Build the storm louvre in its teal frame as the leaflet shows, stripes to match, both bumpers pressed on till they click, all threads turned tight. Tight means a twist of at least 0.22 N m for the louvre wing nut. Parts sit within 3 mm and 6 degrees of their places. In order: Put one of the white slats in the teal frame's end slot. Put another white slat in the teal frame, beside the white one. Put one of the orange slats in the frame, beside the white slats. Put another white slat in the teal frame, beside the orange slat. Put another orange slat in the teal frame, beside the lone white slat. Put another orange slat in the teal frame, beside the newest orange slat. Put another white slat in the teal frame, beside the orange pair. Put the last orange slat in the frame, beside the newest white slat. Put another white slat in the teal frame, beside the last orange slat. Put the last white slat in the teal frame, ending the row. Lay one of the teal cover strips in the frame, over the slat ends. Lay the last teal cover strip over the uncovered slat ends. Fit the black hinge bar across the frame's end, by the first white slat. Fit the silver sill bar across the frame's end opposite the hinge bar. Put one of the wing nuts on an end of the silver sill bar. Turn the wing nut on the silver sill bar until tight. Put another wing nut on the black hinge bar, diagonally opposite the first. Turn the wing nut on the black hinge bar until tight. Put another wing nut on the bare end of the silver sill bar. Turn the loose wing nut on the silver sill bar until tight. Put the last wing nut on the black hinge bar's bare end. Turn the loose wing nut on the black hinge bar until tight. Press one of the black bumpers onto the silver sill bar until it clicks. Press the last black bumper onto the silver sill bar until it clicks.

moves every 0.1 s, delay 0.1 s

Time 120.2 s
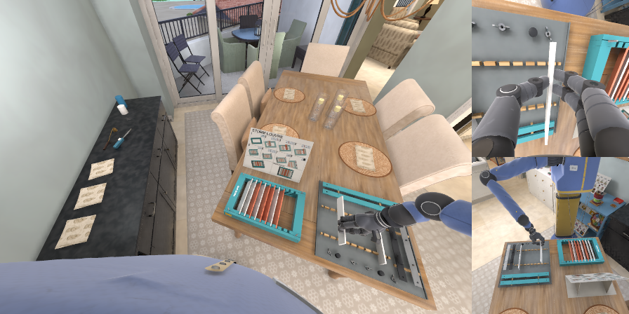C549 R633712309472595509411470535001t500489676i515512677m485512678e694575215

R448500515504499510500e498509514
R449500515504500511500
R449500515504500511500
R450500515504500510500
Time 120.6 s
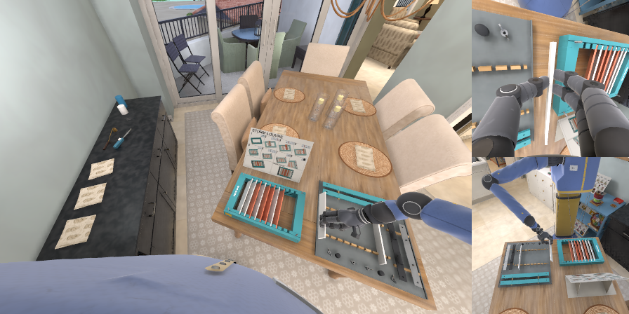C549 R612712315458590514417456533001t500489676i515512677m485512678e693580222

R449501515504500510500
R450503515504500510500e494516518
R456508513503500508500
R463514511503500506500
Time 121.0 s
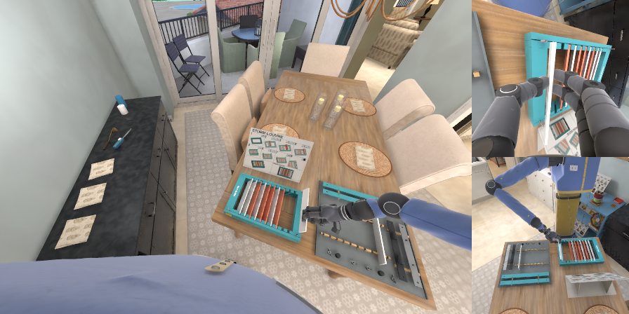C549 R590712322446582517424443531001t500489676i515512677m485512678e691587230

R473517507
R484515505
R491509502
hold
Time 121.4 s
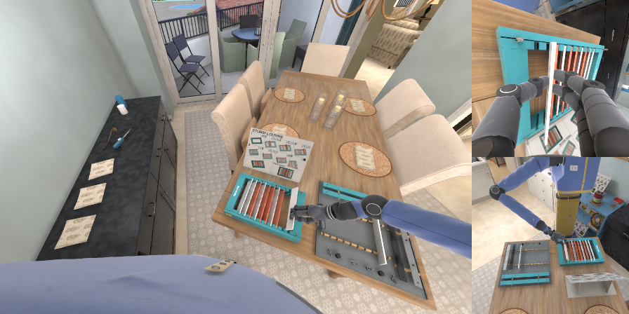C549 R579718326442579519427439530001t500489676i515512677m485512678e687595237

hold
hold
hold
hold
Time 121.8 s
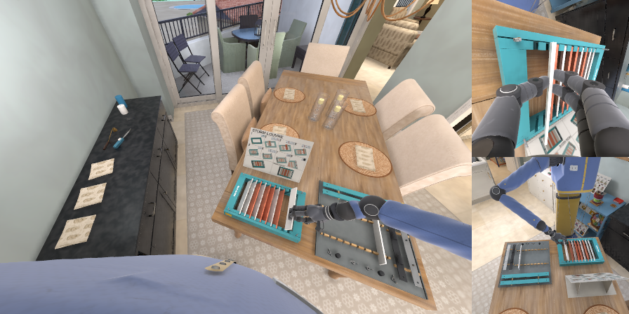C549 R578719326442579519427439530001t500489676i515512677m485512678e687595237

hold
R499504500501499503500
R499508500501499505500
R499508500
R498507500
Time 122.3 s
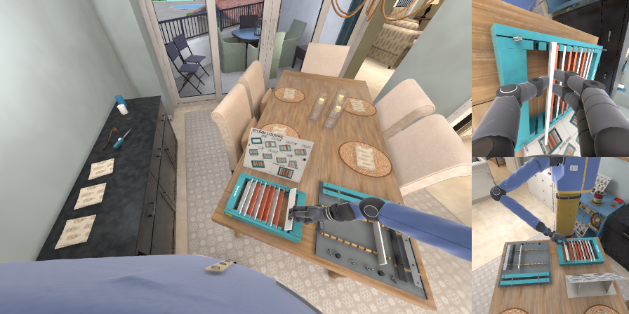C549 R578721326438576519429435529001t500489676i515512677m485512678e687596237

R496507501
R495508502
R496508502
R496509502501500500500
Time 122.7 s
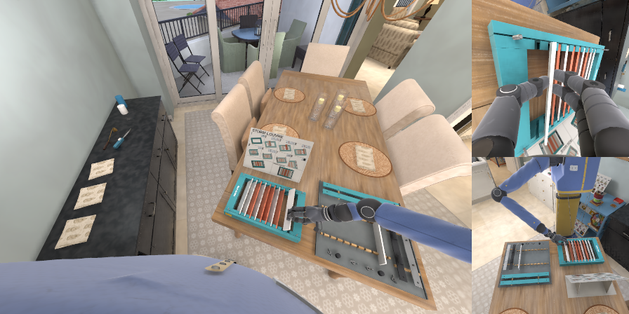C549 R577724327438576519429435528001t500489676i515512677m485512678e686599238

R492512501502501500500e498505502
R489514501503502499500
R492509501
R496504499501501499500
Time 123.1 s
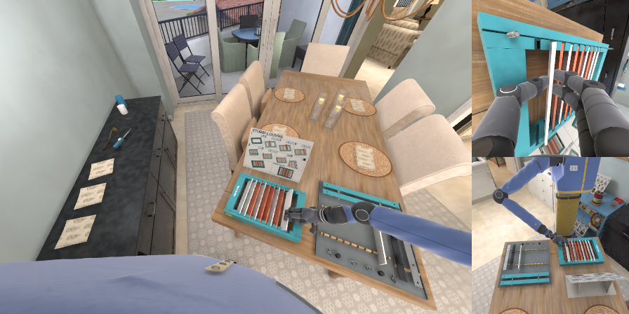C549 R574728328439576522429435528001t500488676i515512677m485512678e685602239

R499501499
hold
Rt500515493i500487494m500487494
Rt500505498i500496498m500495498
Rt500499500i500501500m500501500
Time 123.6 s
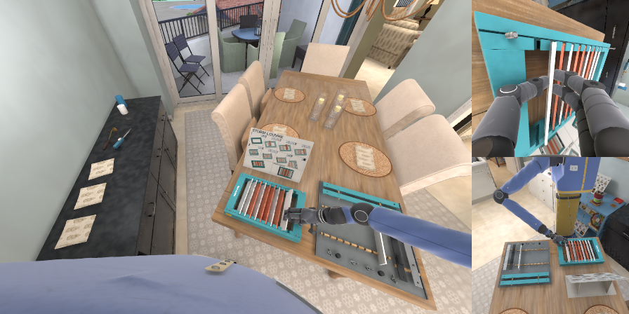C549 R574729328439576523429435528001t500488676i515512677m485512678e684603239

Rt500498500i500502500m500502500
Rt500496500i500502500m500503500
Rt500496500i500502500
Rt500495500
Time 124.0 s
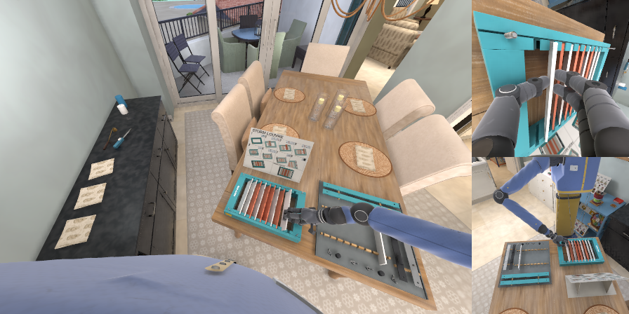C549 R574729328439576523429435528006t500487675i515516678m485516678e685603239

hold
Rt500494501i500499499
Rt500494502i500499500
R500500499t500493502
R501492497498500495500
R502483495496501491500t500493502
R496482496497501493500t500497501
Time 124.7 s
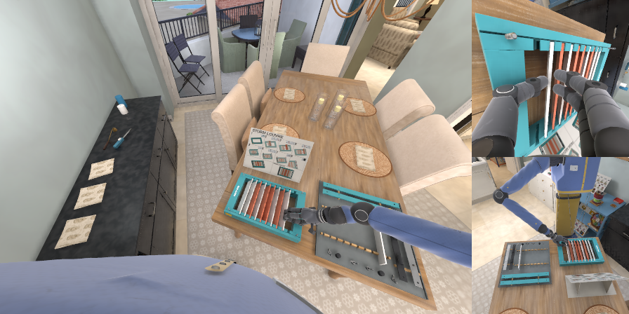C549 R574727327441578522427437529011t500483676i515516678m485516678e685601240

R489488498t500501500i500501500
R487498501
R489508503
R490513504m500501500
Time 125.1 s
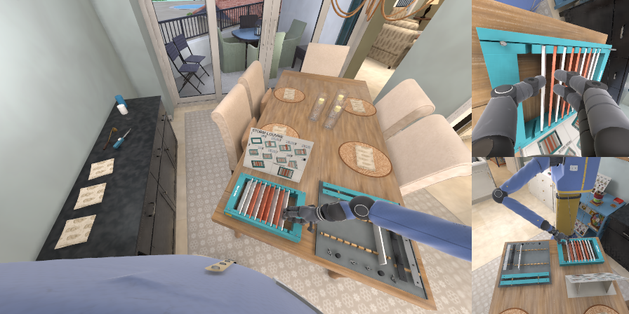C549 R572722327446582520424443531013t500481677i515516678m485516678e685599242

R491513503e496505508
R493509501
R497503500
R504494497
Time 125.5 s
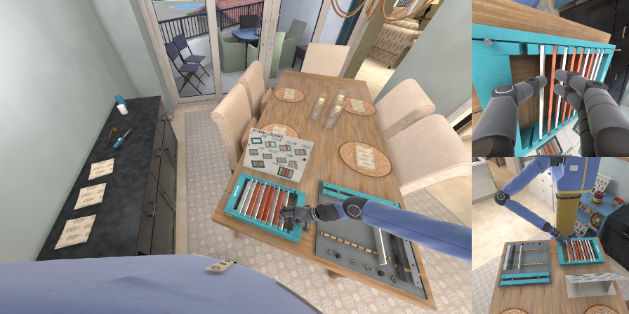C549 R568727328446582520424443531012t500482676i515517678m485517678e683602246

R512485494
R524478491500500498500
R533477488499500497500
R541483485498500496500e514472472
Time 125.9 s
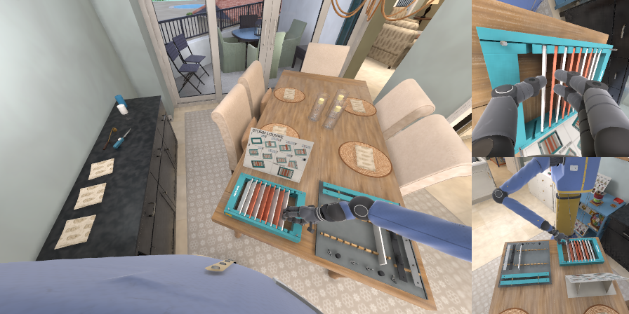C549 R574721326447583520423444531013t500482677i515517678m485517678e686598240

R546492484498500494500e511474476
R550498485497500493500e510477475
R551501485497500493500e508480476
R550502484497499493500e507482477
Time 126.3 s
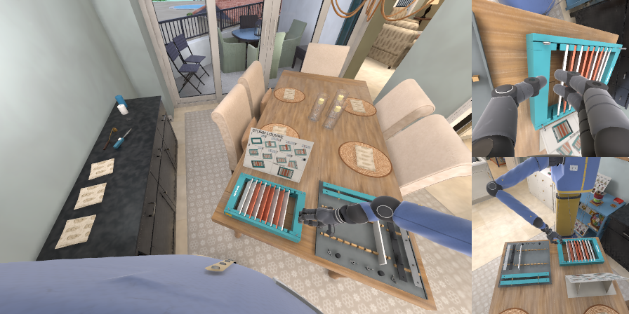C549 R594717320454587518420450533013t500482677i515517678m485517678e691588230

R550501484497499492500e506482479
R549501484497500492500
R550501484497500492500
R551502484496500492500
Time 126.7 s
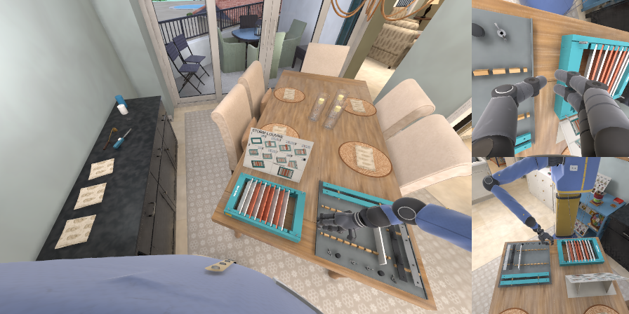C549 R616717313463592515415460534013t500482677i515517678m485517678e693581220

R550501484497500492500
R549502484497500492500e502488485
R550501484497500492500e502487486
R550501485497500492500e501490488
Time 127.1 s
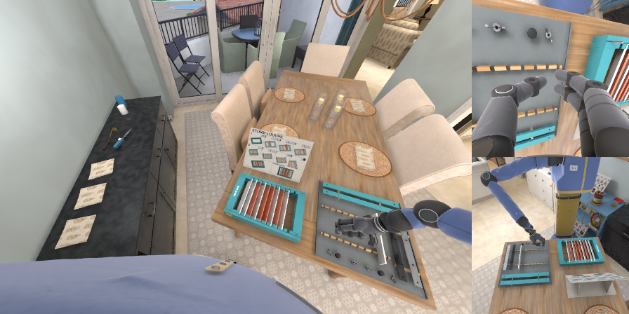C549 R638718306473596511411471535013t500482677i515517678m485517678e694576212

R550501484497500492500e501491487
R550501484497500492500
R550501485497500492500
R550502484497500492500
